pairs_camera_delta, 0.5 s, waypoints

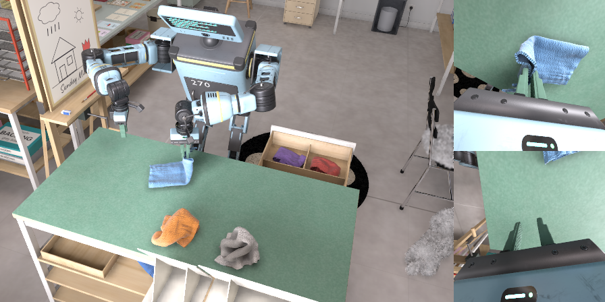R -437 -81 1798, -4 77 63, 7 63 -77, 31. L -170 16 1732, -4 79 61, -99 4 -11, 7. Base. Camera 2019, 4 -78 -63

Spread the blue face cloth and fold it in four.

R: position x=+0 y=+0 z=+0 | L: position x=-52 y=+15 z=+4 rotation rx=-2.5 ry=+1.9 rz=+0.8 grip=+1
